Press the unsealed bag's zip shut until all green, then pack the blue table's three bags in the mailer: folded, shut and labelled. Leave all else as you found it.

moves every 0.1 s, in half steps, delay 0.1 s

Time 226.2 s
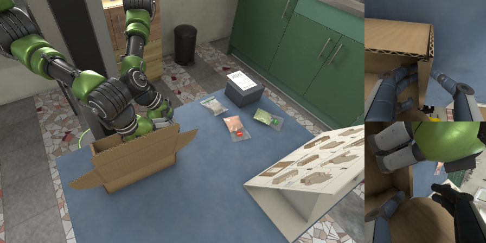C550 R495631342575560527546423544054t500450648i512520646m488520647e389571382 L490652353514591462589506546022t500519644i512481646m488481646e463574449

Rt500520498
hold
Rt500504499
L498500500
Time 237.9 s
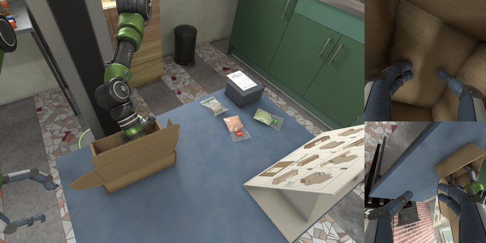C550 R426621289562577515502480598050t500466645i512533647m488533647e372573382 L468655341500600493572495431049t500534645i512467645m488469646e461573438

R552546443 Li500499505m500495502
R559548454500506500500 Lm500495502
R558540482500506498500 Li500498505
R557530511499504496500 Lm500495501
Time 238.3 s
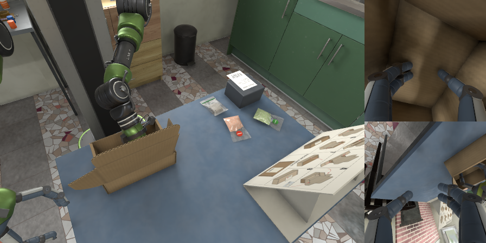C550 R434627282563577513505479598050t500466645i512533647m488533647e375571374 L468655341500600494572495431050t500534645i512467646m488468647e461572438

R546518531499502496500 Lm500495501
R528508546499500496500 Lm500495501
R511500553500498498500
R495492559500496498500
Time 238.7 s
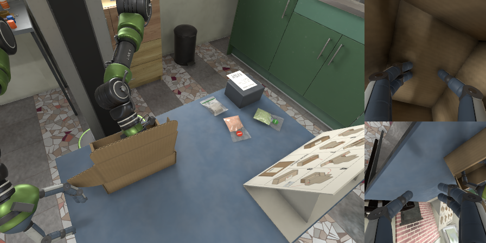C550 R441630287564576512505480598050t500466645i512533647m488533647e376572376 L468655341500600494572496431050t500534645i512467647m488467647e461572438

R492488564502494500500
R494486566500492500500m500501500
R507486566500490500500 Lm500495500
R520488562500488500500 Li500498503
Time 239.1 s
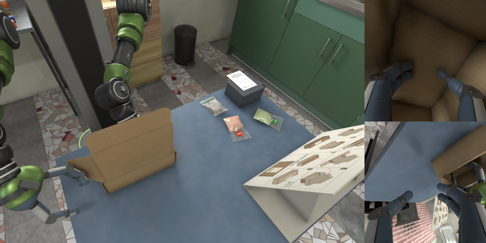C550 R440628298564575515502480598049t500466645i512531647m488532647e373573385 L468655341500600494572496431050t500534645i512467647m488467647e461572438

R535488555502486500500i500502500m500502500 Lm500496500
R550490545502486498500
R560494531501488496500m500506501 Li500497503m500498500
R570496517501488494500
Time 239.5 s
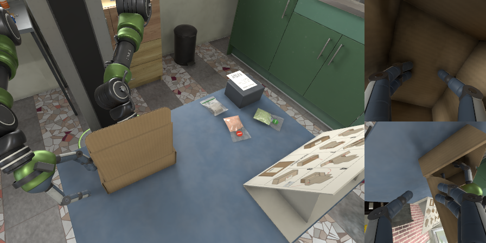C550 R445627307563575520494480598046t500466645i512533647m488525645e371574390 L468655341500600494572496431050t500534645i512468646m488465647e461572438

R573500502501488494500m500514503 Lm500498500
R571504488501490496500m500512502 Li500494504
R561506474500492498500
R546506470 Li500493504
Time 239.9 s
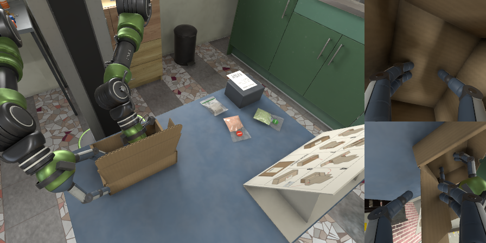C550 R456627307564573524487479597052t500466645i512533647m488537647e374573385 L468655341501600494572495431049t500534645i512470646m488466646e461572438

R531508469500498500500 Li500492504
R522508472m500498500 Lm500499501
R517506477m500496499 Li500491504
R510504486m500494499 Lm500500501
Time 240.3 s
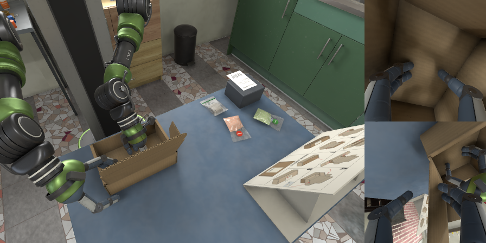C550 R462628303564573525485479597054t500466645i512533647m488540647e379572379 L468655341501600494572495431050t500534645i512469646m488466647e461572438

R492500503500502500500m500493499 Li500490504
R466494526500504500500i500499500m500493499
R439488538500506500500m500493499 Li500489504m500501500
R423484535500508502500m500494500
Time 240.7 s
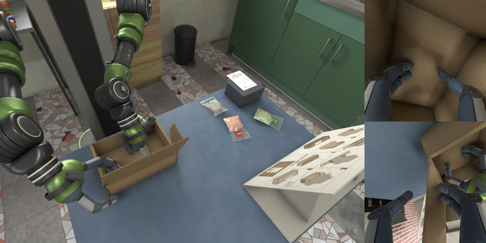C550 R459627304564573525486479597051t500466645i512533647m488536646e378572379 L468655341500600494572495431050t500534645i512469646m488465647e461572438

R412482518500510502500m500495500 Li500489504
R406482495501510504500m500496500 Li500488504m500502500
R408484481501510504500m500498500
R421488472501508504500m500502500 Li500487504
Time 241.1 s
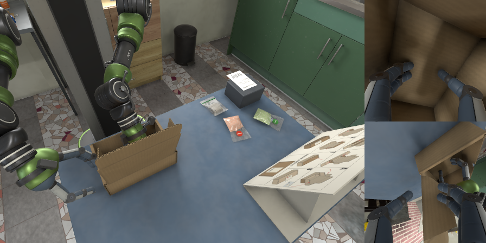C550 R444624306564574521492479598049t500466645i512533647m488530646e372574389 L468655341501600493572495431050t500534645i512469646m488465647e461572438

R444492479501506504500 Lm500503500
R469498487 Li500486504
hold
Li500485504
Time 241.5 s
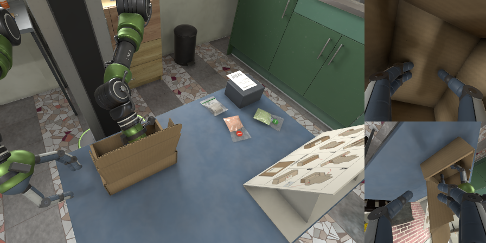C550 R435623303564575519496479598050t500466645i512533647m488532646e370574391 L468655341501600494572495431050t500534645i512469646m488466647e461572438

Lm500503500
Li500485504
Li500484504
hold
R502500498 Li500484504m500501500
R504500497
Li500483504
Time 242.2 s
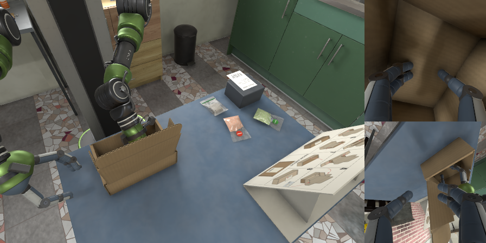C550 R435623303563575519496479598050t500466645i512533647m488532646e370574391 L468655340501600493572495431049t500534645i512468646m488468647e461572437

R502502498 Lm500500501
Lm500499500
Li500482504
hold
R500502498502500502500t500504500i500496500m500496500 L500518510
R495506495515506508500t500505500i500495500 L497478517
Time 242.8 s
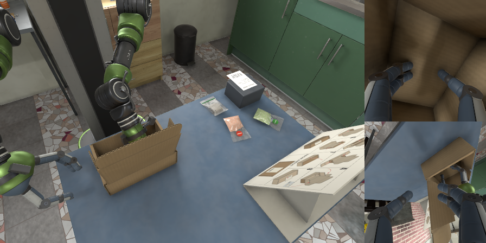C550 R435623303563575519496479598049t500466645i512533647m488532646e370574390 L468655340501600493572495431049t500534645i512468646m488468647e461572437

R491510491532514513500t500505500i500495500m500495500 L496432525
R484512490545522517500t500505500i500495500m500495500 L495388531496496499500i500483502
R483512493550524518500t500505500i500495500m500496500 L499364533496490501500t500509500i500497498m500491500
R483514493550524520500t500505500i500495500m500496500 L513382544496474503500t500516500i500498497m500484500
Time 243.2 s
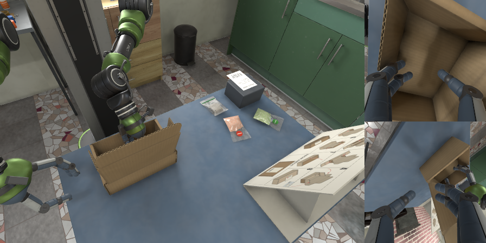C550 R434625301560575528506462592038t500472645i512527647m488527646e372573385 L468644343501600492573494432058t500534645i512451650m488467647e462574444

R486516490550524518500t500505500i500495500m500496500 L531410554496452503500i500500497m500485500
R493522485549528516500t500505500i500495500m500496500 L553444566499428504500
R505530481547532515500t500505500i500495500m500496500 L569466574499408506500
R520540476543536513500t500505500i500495500m500496500 L578480581497398509500
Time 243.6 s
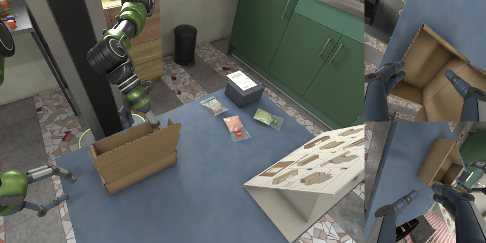C550 R432628299558571540523438575026t500478645i512521647m488522646e376571374 L473629352502600490589494456081t500549645i512451647m488452647e462574451

R532546474538540510500t500505500i500495500m500496500 L581486584497394509500
R542550473536544508500t500505500i500495500m500496500 L588490591499402506500
R546550472534546507500t500505500i500495500m500496500 L592496594501414506500
R541544475528540508500t500505500i500495500m500496500 L604504605503434504500
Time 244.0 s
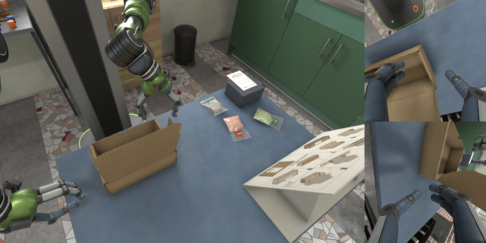C550 R437636295564565542542425551015t500484645i512515647m488518646e380567362 L487627366503599490599499513082t500550645i512451647m488451647e462574455

R531534481521530505500t500504500i500495500m500496500 L611512612503452504500
R516520489511518504500m500496500 L620518618504466501500
R508508497m500496500 L623522624506476501500
Rt500502499i500498499m500499500 L626524625506482501500
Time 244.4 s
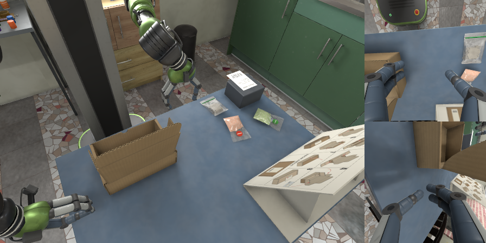C550 R443641291569562538552421534006t500489645i512510647m488513646e385562352 L506629384503600492592501540082t500550645i512451647m488451647e460573462

Rt500500501i500499500m500497500 L626524625506484501500
R500500502500500500500t500499500i500501500m500498500 L625524622506486501500
Rt500499500i500501500 L616522613506486501500
L582516580
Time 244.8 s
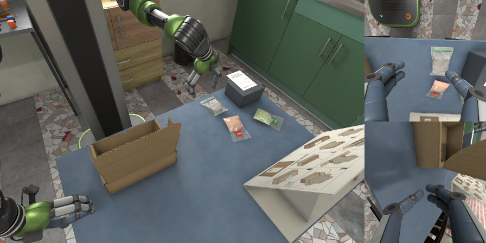C550 R443641291569562538552422533004t500489646i512510647m488510646e385562352 L527633404501600495587501548082t500550645i512451647m488451647e454573464

L542508544
R498498502
hold
hold
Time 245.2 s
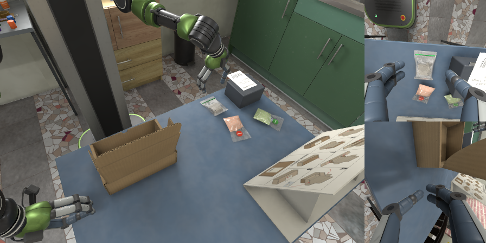C550 R443641291569562538552422533005t500489645i512510646m488510646e385562352 L535634412501600497586501551082t500550645i512451647m488451647e453573461

hold
hold
L500500502
R498498502
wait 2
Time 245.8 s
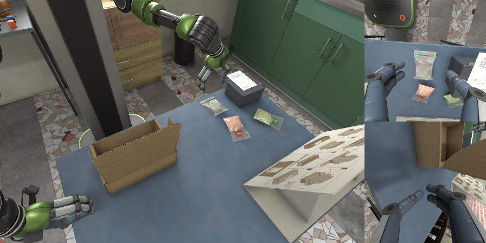C550 R443641291569562538552422533005t500489645i512510646m488510646e385562352 L535634412502600497586500551082t500550645i512451647m488451647e453573461

R499498504
hold
hold
hold
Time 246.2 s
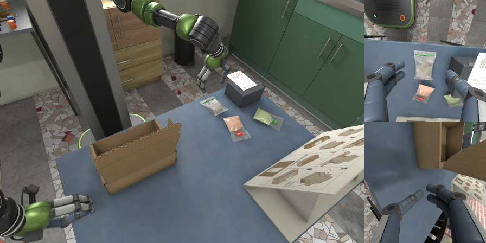C550 R443641292569562538552422533005t500489645i512510646m488510646e385562352 L535634412502600497586500551082t500550645i512451647m488451647e453573461

L512522476493498497500
L527546451489498492500
L534566438486498490500
L531570444487498492500
L521568464
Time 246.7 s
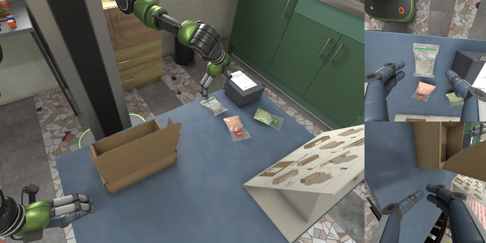C550 R443641292569562538552422533005t500489645i512510646m488510646e385562352 L538641406505600492586500552082t500550645i512451647m488451647e457573459

L509564482493498497500t500495500i500504500m500504500
R498498502 L501558496t500487500i500511500m500512500
L498552500i500511500
L498534502t500488500i500512500m500512500
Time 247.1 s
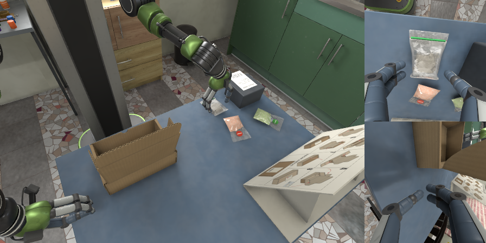C550 R443641292569562538552422533005t500489645i512510646m488510646e385562352 L541652401507599488585500553073t500545645i512455647m488455647e461574455

L498518502t500488500i500512500m500512500
Lt500488500i500512500m500512500
Lt500493500i500512500m500511500
Lt500495500i500512500m500506500
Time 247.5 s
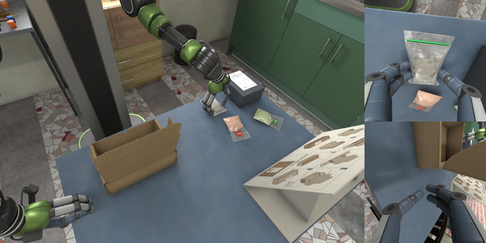C550 R442641292569562538552421533005t500489645i512510646m488510646e385562352 L540655401507599488585501553047t500530645i512463647m488470647e461574454

Lt500497500i500512500m500504500
Li500502499m500502499
Lt500494498i500505499m500505498
R500498502 Lm500505499
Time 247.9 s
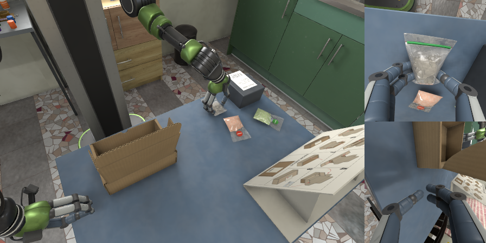C550 R442641292569562538552421533005t500489645i512510646m488510646e385562352 L540656400506599487585501553036t500525645i512467647m488476647e462574454

hold
Lt500498500
hold
Lt500499500i500506500
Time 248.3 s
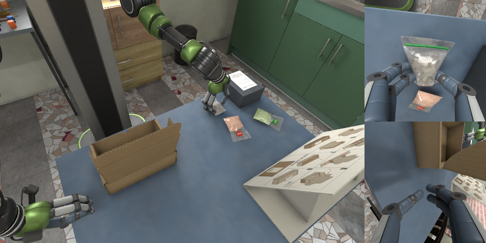C550 R443641292569562538552421533005t500489645i512510646m488510646e385562352 L541656401507599487585501553029t500520644i512467646m488481646e462574454

Lt500499500m500501500
hold
Lt500499500
Lt500499500i500507500m500501500
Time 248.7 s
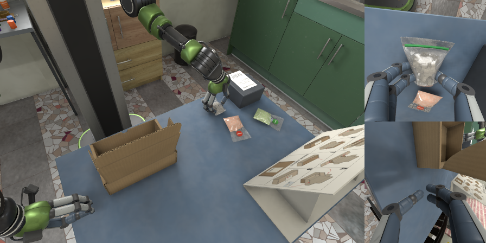C550 R442641292569562538552421533005t500489645i512510646m488510646e385562352 L541656401507599487585501553028t500519644i512467646m488481646e462574454

hold
Lt500499500
Lm500501500
Lt500499500
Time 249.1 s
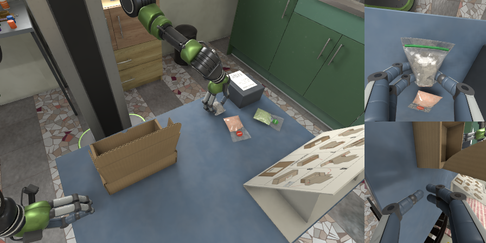C550 R442641292569562538552421533005t500489645i512510646m488510646e385562352 L541656401507599487585501553026t500518644i512468646m488482646e462574454

Li500506500
hold
Lt500501500
Lt500502501i500505501m500499501
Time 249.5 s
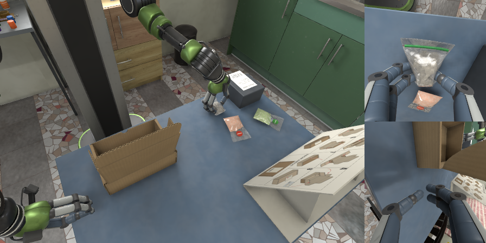C550 R442641292569562538552421533005t500489645i512510646m488510646e385562352 L541656401507599487585501553025t500517644i512468646m488483646e462574454

Li500504501
Lt500502501m500498500
Lm500499500
hold
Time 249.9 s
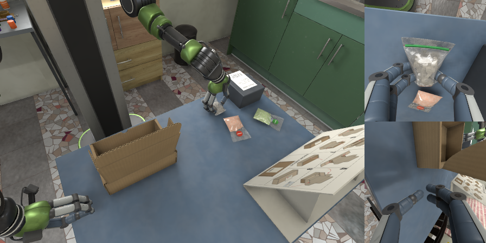C550 R442641292569562538552421533005t500489645i512510646m488510646e385562352 L541656401507599487585501553027t500519645i512468646m488482646e462574454

Li500503500
Lt500501500
hold
hold
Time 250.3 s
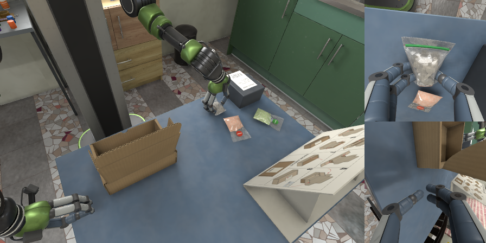C550 R442641292569562538552421533005t500489645i512510646m488510646e385562352 L541656401507599488585501553028t500520645i512468646m488481646e462574454

hold
Lt500499500i500504500m500501500
Lt500498500i500505500
L501494504
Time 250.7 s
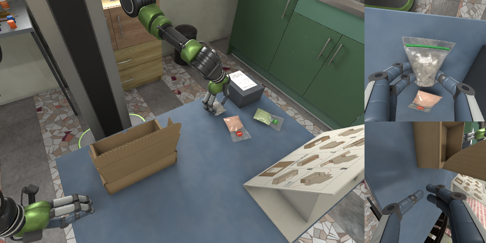C550 R443641292569562538552421533005t500489645i512510646m488510646e385562352 L541656401507599488585501553029t500520645i512468646m488481646e462574454

L501468504
L501438504
L498416502
L496420503
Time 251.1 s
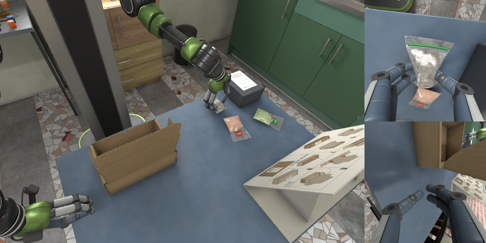C550 R443641291569562538552422533005t500489645i512510646m488510646e385562352 L541652401507599488585500553024t500519645i512473646m488482646e460574455

L498446500
hold
hold
Lt500501500
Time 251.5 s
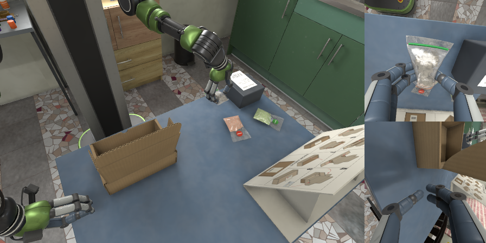C550 R443641292569562538552421533005t500489645i512510646m488510646e385562352 L541641401507599488585500553024t500518645i512473646m488482646e459574457

hold
hold
hold
hold
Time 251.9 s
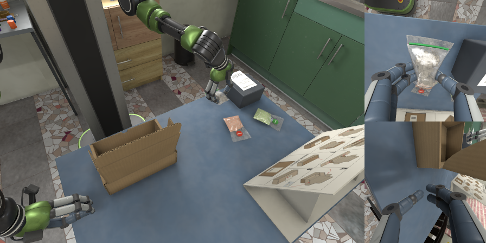C550 R443641292569562538552422533005t500489645i512510646m488510646e385562352 L541641401507599488585500553025t500519645i512473646m488482646e459574457

hold
hold
hold
hold
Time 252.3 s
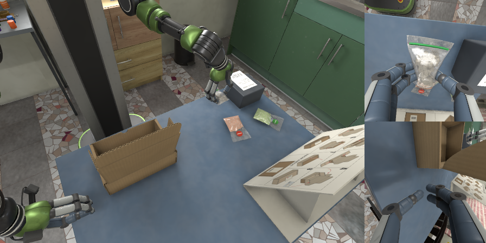C550 R443641292569562538552422533005t500489645i512510646m488510646e385562352 L541641401507599488585500553025t500519645i512473646m488482646e459574457

hold
hold
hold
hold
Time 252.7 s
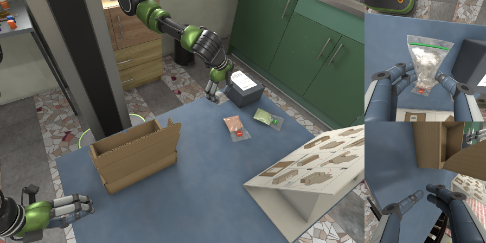C550 R443641292569562538552422533005t500489645i512510646m488510646e385562352 L541641401507599488585500553025t500519645i512473646m488482646e459574457

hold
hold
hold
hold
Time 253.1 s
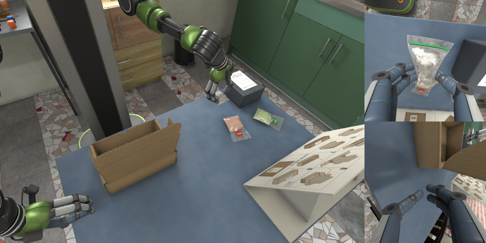C550 R443641292569562538552422533005t500489645i512510646m488510646e385562352 L541641401507599488585500553025t500519645i512473646m488482646e459574457

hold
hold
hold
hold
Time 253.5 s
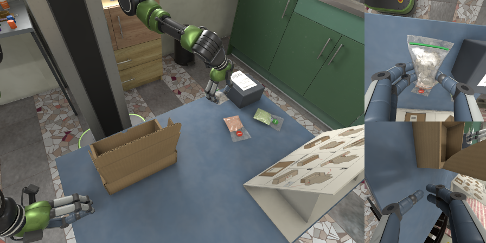C550 R443641292569562538552422533005t500489645i512510646m488510646e385562352 L541641401507599488585500553025t500519645i512473646m488482646e459574457

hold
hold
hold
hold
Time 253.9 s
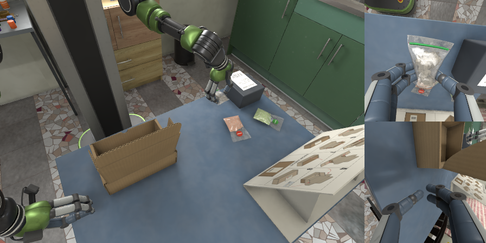C550 R443641292569562538552422533005t500489645i512510646m488510646e385562352 L541641401507599488585500553025t500519645i512473646m488482646e459574457

L469466487
L439436471
L409420454498502500500
L397428442496502501500
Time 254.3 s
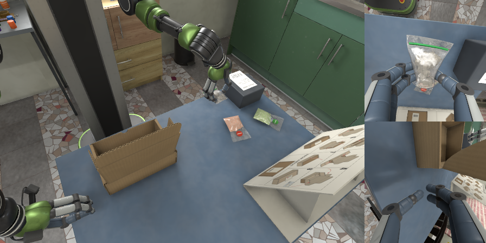C550 R443641292569562538552422533005t500489645i512510646m488510646e385562352 L537637399507599488585500553025t500519645i512473646m488482646e458574458

L387452427492502503500
L379472414489502506500
L373488407487504506500
L371496401485504507500
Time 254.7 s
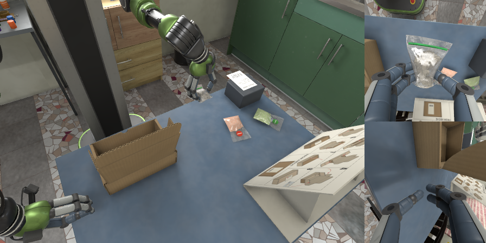C550 R443641292569562538552421533005t500489645i512510646m488510646e385562352 L519628387507599485585502552025t500519645i512473646m488482646e458573462

L369500402487504506500
L369500402487504506500
L369502404
L371504405493502505500
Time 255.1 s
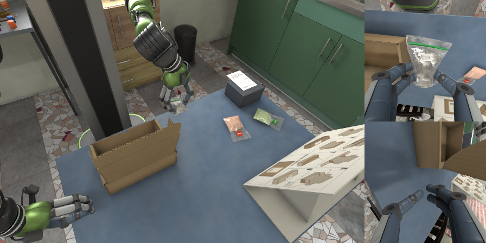C550 R443641292569562538552422533005t500489645i512510646m488510646e385562352 L498627371504597477586508550025t500519645i512473646m488482646e461574459

L374506409
L376506413
L379506414
L385508415
